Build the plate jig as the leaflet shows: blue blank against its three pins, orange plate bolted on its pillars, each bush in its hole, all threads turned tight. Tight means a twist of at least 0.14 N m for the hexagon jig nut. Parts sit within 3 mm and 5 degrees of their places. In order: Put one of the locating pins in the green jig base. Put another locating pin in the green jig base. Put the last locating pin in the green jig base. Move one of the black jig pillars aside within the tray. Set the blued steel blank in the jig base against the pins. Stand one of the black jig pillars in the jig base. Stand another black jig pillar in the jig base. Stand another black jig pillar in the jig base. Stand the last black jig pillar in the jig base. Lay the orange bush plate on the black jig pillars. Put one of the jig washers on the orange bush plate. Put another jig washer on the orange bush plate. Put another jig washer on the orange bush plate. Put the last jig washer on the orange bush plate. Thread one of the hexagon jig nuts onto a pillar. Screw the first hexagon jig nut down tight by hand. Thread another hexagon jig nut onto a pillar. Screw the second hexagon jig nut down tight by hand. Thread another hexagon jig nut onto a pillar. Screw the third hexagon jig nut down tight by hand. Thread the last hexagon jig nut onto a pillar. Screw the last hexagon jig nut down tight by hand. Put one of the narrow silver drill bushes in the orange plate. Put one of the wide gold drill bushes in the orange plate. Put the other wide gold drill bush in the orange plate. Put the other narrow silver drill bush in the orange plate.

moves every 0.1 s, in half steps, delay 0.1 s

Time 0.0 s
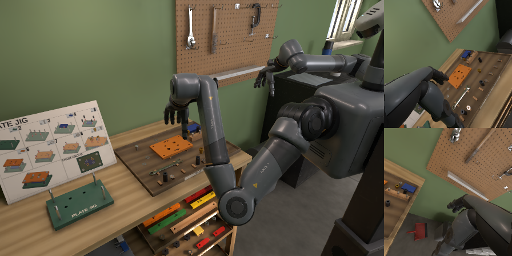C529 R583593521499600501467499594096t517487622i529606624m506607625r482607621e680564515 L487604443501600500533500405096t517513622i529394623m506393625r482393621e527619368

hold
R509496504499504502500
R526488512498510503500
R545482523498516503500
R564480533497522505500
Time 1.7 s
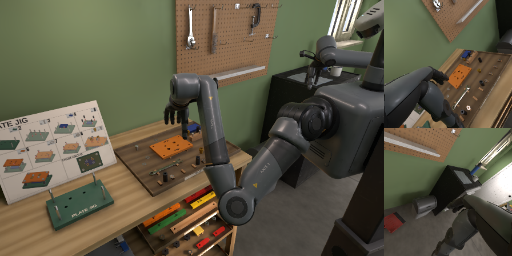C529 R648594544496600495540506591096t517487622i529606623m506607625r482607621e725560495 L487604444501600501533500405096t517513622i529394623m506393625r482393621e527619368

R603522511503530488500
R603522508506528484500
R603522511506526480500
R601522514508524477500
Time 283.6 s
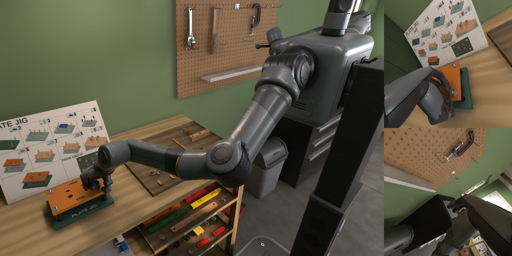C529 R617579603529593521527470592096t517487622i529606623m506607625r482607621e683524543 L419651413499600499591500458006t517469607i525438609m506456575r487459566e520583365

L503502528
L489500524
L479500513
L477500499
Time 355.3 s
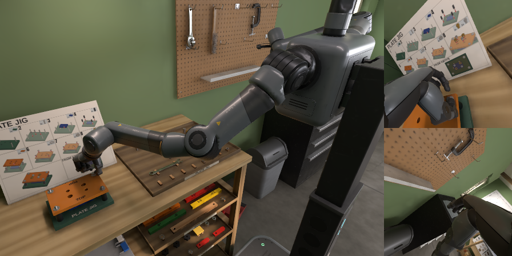C529 R619580604529593521528471592096t517487622i529606623m506607625r482607621e683524543 L401651435500600500586501449008t520472609i525438609m506457575r487460566e505591397

L521502494t500499499
R506500502 L527496518t501501500
R509502504 L523496530
R508502503 L513500538i500504498
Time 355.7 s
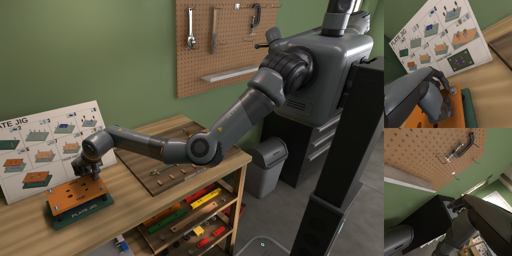C529 R616579603529593522527470592096t517487622i529606623m506607625r482607621e682524544 L403652432500600501586501450005t517468607i526435610m506457575r487460566e508593392

L497502529i500504499
L480500516
L475502498i500500501
R497500498 L476500482i500499500
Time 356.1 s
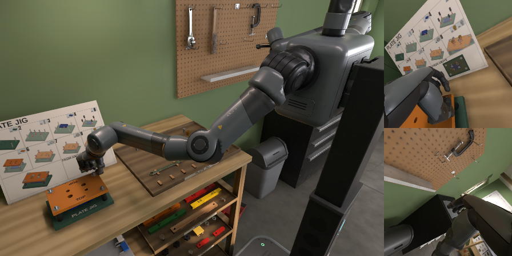C529 R618579603529593521527470592096t517487622i529606623m506607625r482607621e683524543 L403652439500600501586500449005t517469607i525439609m506457575r487460566e507593396

L478498471
L486500464t496496499
R491496496 L493502460t493494498
L504502465t491493497
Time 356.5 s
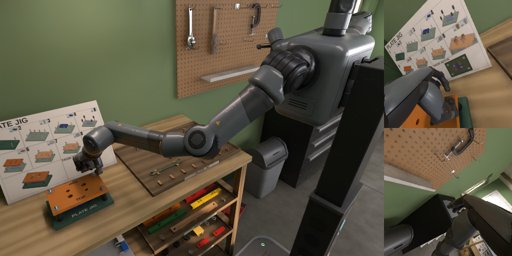C529 R619580604529593521528471592096t517487622i529606623m506607625r482607621e683524543 L401651437500600501586500449009t524473609i525439609m506457575r487460566e505591397

R492496494 L518504488501500498500t497497498
R502500501 L523500513t501501500
R508504506 L521496533
R511504505 L516498544
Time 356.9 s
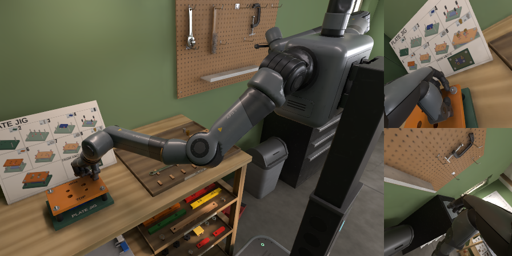C529 R616579602529593522527470592096t517487622i529606623m506607625r482607621e682524544 L403652431500600501587500450004t516467607i525437609m506457575r487460566e508592392

L506500545i500505498
R506502502 L486498522
L476502501
R495496497 L474502481
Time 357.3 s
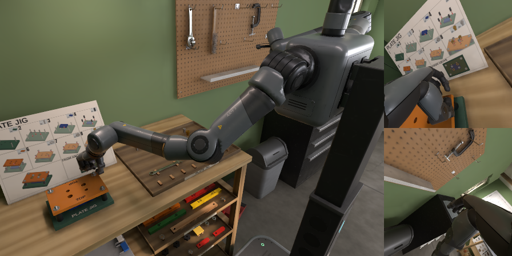C529 R618579603529593521527471592096t517487622i529606623m506607625r482607621e683523543 L404651439500600501586500449005t517469607i525439609m506457575r487460566e507593396

R494498498 L479500467
R494498498 L489500459
R492498497 L499500454t492499500
L509500458t490500500
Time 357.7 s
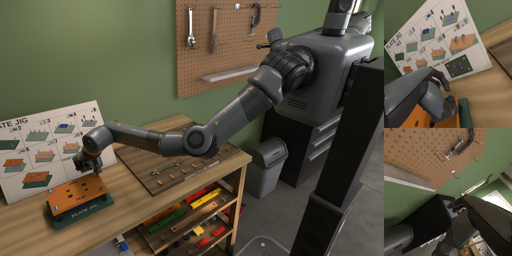C529 R619580604529593521528471591096t517487622i529606623m506607625r482607621e683524543 L401652438500600501586500449004t525468607i525439609m506457575r487460566e505591398

R493494488 L516500465t488502501
L518502481t488504501
L515504510t495503501
R504500501 L509506530t502501500
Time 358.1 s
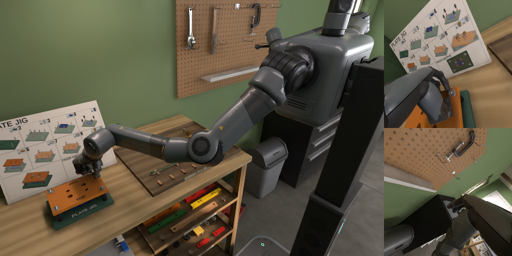C529 R616579603529593522527470592096t517487622i529606623m506607625r482607621e682524544 L403651432500600501586501450006t514468607i526434610m506457575r487460566e508593392

R510502507 L502502537t504500500i500506498
R511502505 L491500528i499505499
R507500500 L477498509i500501500
L476500489
